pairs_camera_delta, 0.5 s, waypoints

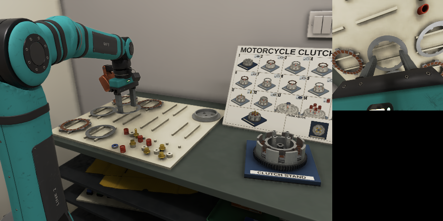R -153 -16 1116, 6 93 37, -58 34 -74, 63. Camera 1312, -6 -93 -37

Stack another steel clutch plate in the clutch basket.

position x=+99 y=-14 z=-88 rotation rx=-0.1 ry=-0.1 rz=+0.1 grip=+3
